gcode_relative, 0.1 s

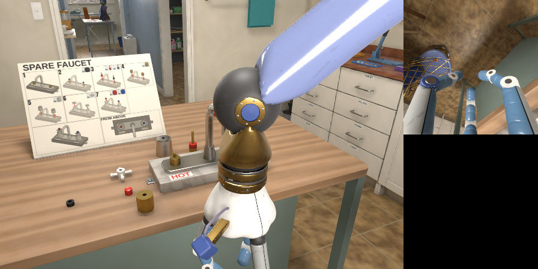R 488 281 933, 0 1 -100, 86 -51 0, 34, tips 0 -25 147, 22 12 147, -21 12 147. Base. Camera 364 579 1290, 47 -78 -41, -86 -51 -1

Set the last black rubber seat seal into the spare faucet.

G91 G1 X0.0 Y0.0 Z0.0 A0.0 B0.0 C0.0 S34.0
M100 (base) 18.9 26.3 -2.7
